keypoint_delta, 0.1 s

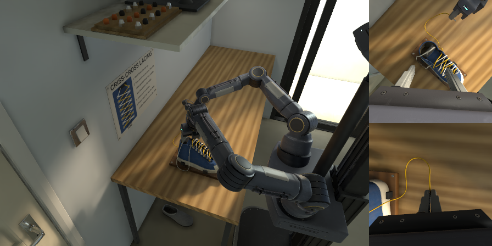R 49 961 1083, -25 97 -7, 19 12 97, 3. L 35 815 841, -9 94 33, 96 0 28, 70. Base. Camera 1047, 0 65 76, 100 0 0

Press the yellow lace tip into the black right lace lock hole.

R515490493469487484466491493 L500500500 B500500500
